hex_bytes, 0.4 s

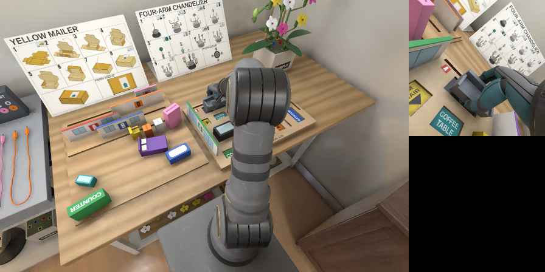R 39 562 597, 0 100 10, -48 -9 87, 35, tips 12 15 104, 18 63 106, 3 63 105. Base. Camera 613, 0 80 60, 100 0 0

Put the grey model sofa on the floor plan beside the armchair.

8527E980F7E57EB82DBF4800800800800800800800800800800800800
